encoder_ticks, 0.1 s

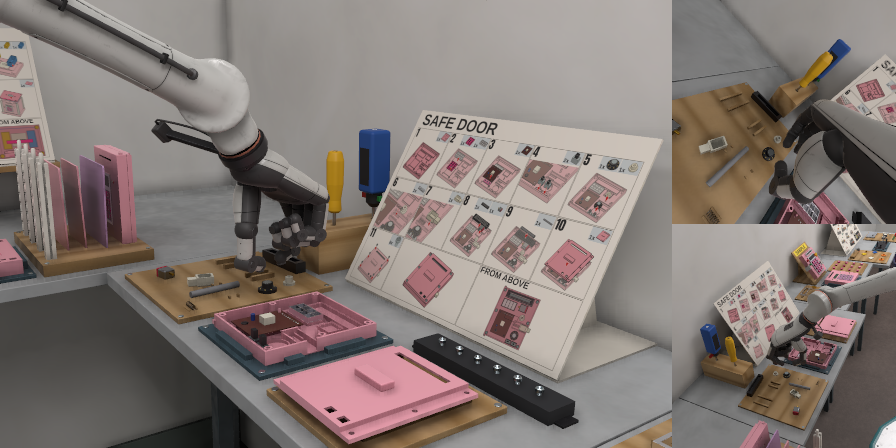R joints 51 11 105 8 34 -34, 490 -444 40, 0 1 -100, 79 -61 -1, 15, tips 24 39 155, 25 89 157, 9 62 105, -14 57 94, -30 55 84. Torso joints 285. Base. Camera -509 -517 362, 97 -2 -25, -2 -100 1
2626,2175,3240,2140,2437,1663,15,24,39,155,25,89,157,9,62,105,-14,57,94,-30,55,84,285,0,0,2048

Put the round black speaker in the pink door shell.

2627,2174,3245,2151,2429,1658,10,24,44,155,25,87,157,8,62,105,-14,57,93,-30,56,84,285,0,0,2048
